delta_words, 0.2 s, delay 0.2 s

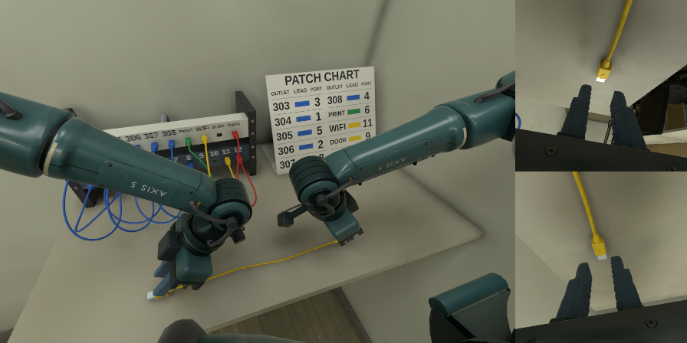R 190 398 285, 50 85 17, -31 -1 95, 23. L -172 395 176, -62 76 -20, 30 0 -95, 23. Base. Head -17 39. Camera 445, 0 63 78, 100 0 0

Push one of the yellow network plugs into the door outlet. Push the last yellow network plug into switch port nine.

R right 4 down 30 away 3 tipaway 0 L left 6 down 32 near 1 tipright 1 B500500500
